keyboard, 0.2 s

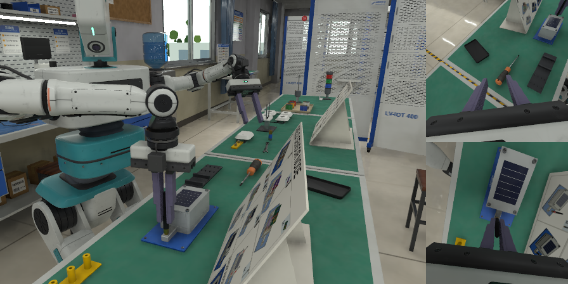R -103 360 615, 0 100 0, 98 0 -22, 11. L 151 255 1129, 21 77 -61, -95 0 -32, 50. Base. Camera 427, 0 29 96, 100 -1 0

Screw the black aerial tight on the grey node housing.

R> e24 x11
